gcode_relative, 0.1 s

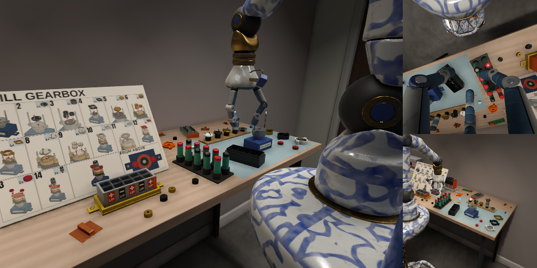R 363 29 187, -1 -1 -100, 66 75 -1, 50, tips 0 -40 147, 26 15 147, -26 15 147. Base. Camera -84 436 332, 81 -50 -30, -52 -85 2

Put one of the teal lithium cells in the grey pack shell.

G91 G1 X6.5 Y15.9 Z-13.6 A0.0 B0.1 C-1.6 S36.8
M100 (thumb) 0.0 4.3 0.8
M100 (index) -3.2 -1.9 0.9
M100 (middle) 3.2 -1.9 0.8
